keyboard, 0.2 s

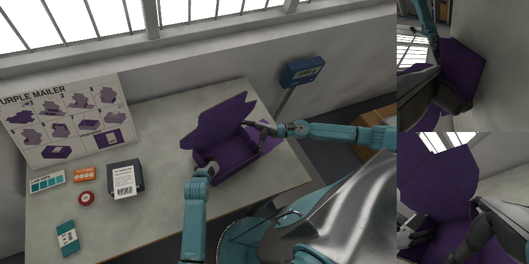R 232 816 465, -78 30 -55, -52 16 84, 96, tips 17 -37 106, 21 129 107, 4 131 108. L 53 856 363, -35 76 55, -84 0 -55, 29, tips 14 -25 123, 22 -68 125, 4 -69 124. Base. Camera 881, 4 85 52, 100 -5 0

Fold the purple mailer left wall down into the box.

R> x1 L> r5 z8 index 0 -1 -1
